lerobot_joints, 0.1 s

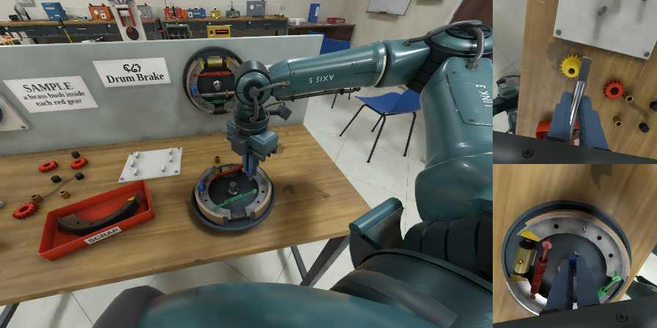R joints 115 53 -111 119 -78 82 -43, 391 -207 110, 1 0 -100, -96 -28 -1, 7. L joints 103 51 -97 68 96 -97 -91, 544 392 153, 0 0 -100, 96 -30 0, 10. Torso joints 302. Base. Head -29 43. Camera 102 -40 435, 65 -35 -68, -48 -88 0
{"right_j1.pos": 114.8, "right_j2.pos": 52.8, "right_j3.pos": -111.1, "right_j4.pos": 119.5, "right_j5.pos": -77.9, "right_j6.pos": 81.7, "right_j7.pos": -43.3, "right_grip.pos": 6, "left_j1.pos": 103.5, "left_j2.pos": 51.3, "left_j3.pos": -96.5, "left_j4.pos": 68.1, "left_j5.pos": 96.4, "left_j6.pos": -97.1, "left_j7.pos": -90.5, "left_grip.pos": 9, "t1.pos": 301.9, "forward.pos": 0.0, "left.pos": 0.0, "turn_left.pos": 0.0, "pan.pos": -28.5, "tilt.pos": 42.7}

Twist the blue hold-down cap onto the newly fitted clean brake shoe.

{"right_j1.pos": 115.4, "right_j2.pos": 54.0, "right_j3.pos": -111.3, "right_j4.pos": 120.0, "right_j5.pos": -77.9, "right_j6.pos": 82.3, "right_j7.pos": -35.0, "right_grip.pos": 0, "left_j1.pos": 103.5, "left_j2.pos": 51.3, "left_j3.pos": -96.5, "left_j4.pos": 68.1, "left_j5.pos": 96.4, "left_j6.pos": -97.1, "left_j7.pos": -90.6, "left_grip.pos": 0, "t1.pos": 301.9, "forward.pos": 0.0, "left.pos": 0.0, "turn_left.pos": 0.0, "pan.pos": -28.4, "tilt.pos": 42.7}
